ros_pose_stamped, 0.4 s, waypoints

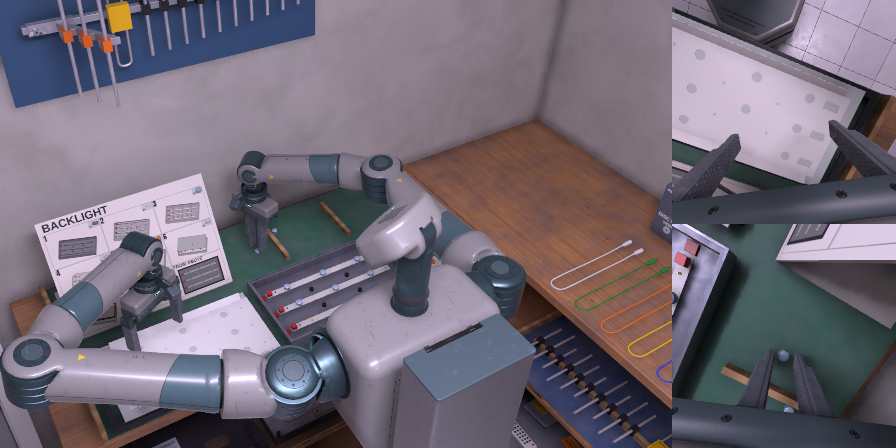R 747 -13 41, 0 0 -100, 94 35 0, 28. L 483 362 129, 0 0 -100, -50 87 0, 128. Base. Camera -662 613 1393, 65 -41 -64, -51 -86 2
right_pose: {position: {x: 0.7472, y: -0.0130, z: 0.0411}, orientation: {x: -0.568, y: -0.823, z: -0.002, w: 0.001}}
right_gripper: {position: 0.0280}
left_pose: {position: {x: 0.4826, y: 0.3620, z: 0.1288}, orientation: {x: -0.259, y: 0.966, z: 0.000, w: 0.001}}
left_gripper: {position: 0.1280}
base: {forward: 0.0000, left: 0.0000, turn_left: 0.000}

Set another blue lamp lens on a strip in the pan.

right_pose: {position: {x: 0.7466, y: -0.0141, z: 0.0239}, orientation: {x: -0.568, y: -0.823, z: -0.002, w: 0.001}}
left_pose: {position: {x: 0.4826, y: 0.3621, z: 0.1286}, orientation: {x: -0.260, y: 0.966, z: 0.000, w: 0.001}}
